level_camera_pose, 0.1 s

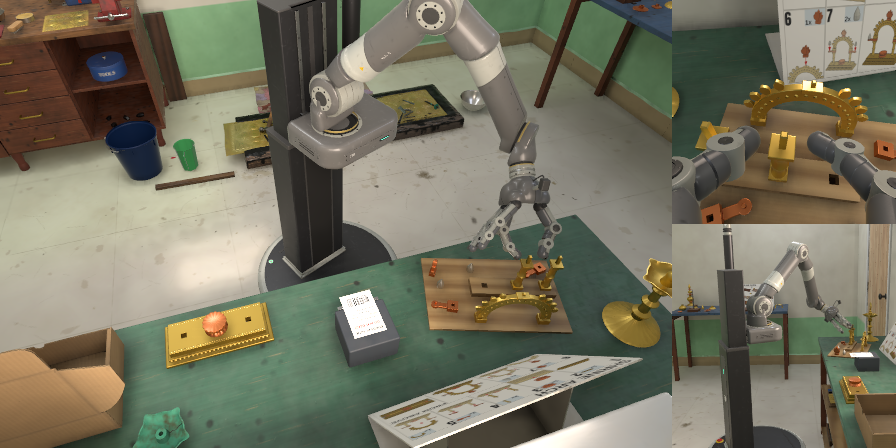R 450 810 683, 2 57 -82, -100 -3 -4, 39, tips 0 -33 176, 30 124 157, 0 30 178, -30 125 157. Base. Camera 960, -1 72 69, 100 1 0
R613703421502557418400497496039t500500500i500500500m500500500r500500500 B500500500

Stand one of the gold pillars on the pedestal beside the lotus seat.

R612707420502557418400498496039
